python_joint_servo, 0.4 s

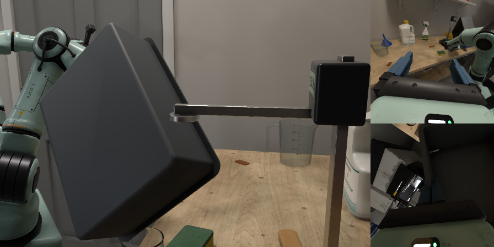R joints 111 -44 67 135 -60 68 173, 54 -459 200, -68 -72 -11, 49 -57 66, 7. L joints -28 -18 -24 110 53 71 84, 273 94 353, 20 -96 -19, -98 -19 -3, 94. Torso joints 299. Camera -93 -1034 401, 49 84 -21, 86 -51 -1
right.servo_j([1.930, -0.762, 1.175, 2.353, -1.047, 1.182, 3.012])
right.gripper.move(0.007)
left.servo_j([-0.497, -0.322, -0.420, 1.912, 0.923, 1.240, 1.460])
left.gripper.move(0.094)
torso.move(0.299)

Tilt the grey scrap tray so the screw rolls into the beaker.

right.servo_j([2.049, -0.841, 1.287, 2.353, -1.045, 1.181, 3.027])
right.gripper.move(0.000)
left.servo_j([-0.497, -0.322, -0.421, 1.911, 0.923, 1.241, 1.459])
